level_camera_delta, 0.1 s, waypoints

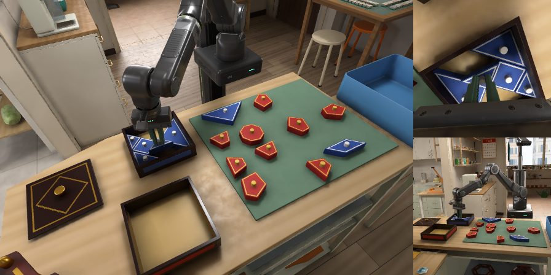R -187 555 531, 0 100 0, -100 0 -6, 12. Base. Camera 616, -4 72 69, 100 6 0

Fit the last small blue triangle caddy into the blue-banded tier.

R498514501500500501488 B500501500
